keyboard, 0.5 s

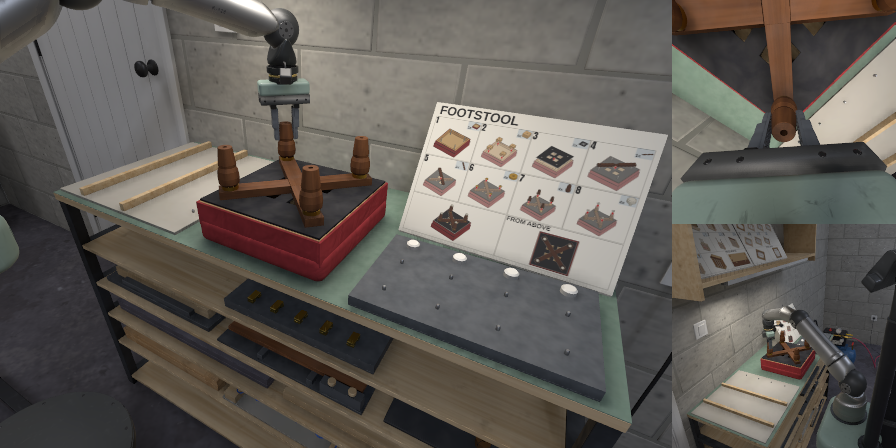R -114 276 893, 0 100 0, -96 0 -28, 33. Base. Camera 457, 1 51 86, 100 -2 0

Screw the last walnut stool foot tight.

> r1 e42 x9
